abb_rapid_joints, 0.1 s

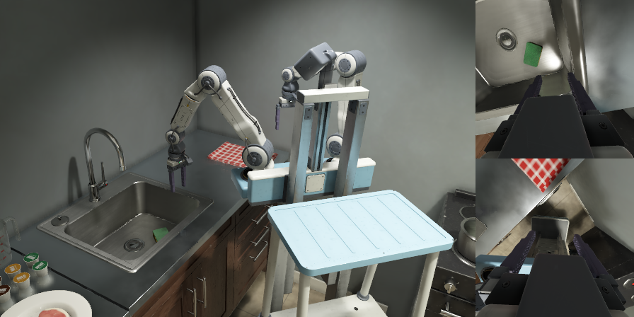R joints -29 -3 119 0 63 29, 539 -43 1192, 0 0 -100, 0 -100 0, 80. L joints 58 29 126 0 26 -23, 466 476 985, 0 -1 -100, 58 -82 1, 54. Torso joints 804. Camera -1027 664 1886, 85 -26 -45, -28 -96 3
T_ROB_R: MoveAbsJ [-28.8,-2.8,119.4,-0.1,63.4,28.8], vmax, fine, tool0;
T_ROB_R: g_MoveTo 80.0;
T_ROB_L: MoveAbsJ [57.5,28.7,125.6,0.4,26.1,-22.7], vmax, fine, tool0;
T_ROB_L: g_MoveTo 53.8;
Set_torso [804.1];

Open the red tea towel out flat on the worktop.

T_ROB_R: MoveAbsJ [-28.7,-2.8,119.4,0.0,63.4,28.7], vmax, fine, tool0;
T_ROB_L: MoveAbsJ [45.1,24.9,134.4,3.3,21.7,-1.9], vmax, fine, tool0;
